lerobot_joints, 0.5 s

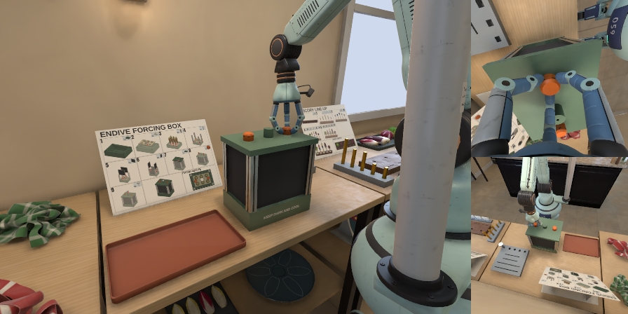R joints -1 5 112 0 61 -135, 370 6 275, -12 0 -99, -71 70 8, 25, tips 0 -19 144, 18 9 145, -19 12 144. Torso joints 274. Base. Camera -175 555 449, 80 -50 -34, -54 -84 0
{"j1.pos": -1.0, "j2.pos": 5.3, "j3.pos": 112.3, "j4.pos": -0.3, "j5.pos": 61.3, "j6.pos": -134.5, "grip.pos": 17, "thumb_x.pos": 0.0, "thumb_y.pos": -18.8, "thumb_z.pos": 143.7, "index_x.pos": 17.8, "index_y.pos": 9.0, "index_z.pos": 145.3, "middle_x.pos": -18.7, "middle_y.pos": 11.7, "middle_z.pos": 144.5, "t1.pos": 273.8, "forward.pos": 0.0, "left.pos": 0.0, "turn_left.pos": 0.0}

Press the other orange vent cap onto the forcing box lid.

{"j1.pos": -1.0, "j2.pos": 5.4, "j3.pos": 112.5, "j4.pos": -0.4, "j5.pos": 61.2, "j6.pos": -134.6, "grip.pos": 17, "thumb_x.pos": 0.0, "thumb_y.pos": -21.1, "thumb_z.pos": 143.9, "index_x.pos": 19.4, "index_y.pos": 9.6, "index_z.pos": 145.4, "middle_x.pos": -20.4, "middle_y.pos": 12.2, "middle_z.pos": 144.6, "t1.pos": 274.2, "forward.pos": 0.1, "left.pos": 0.1, "turn_left.pos": 0.0}
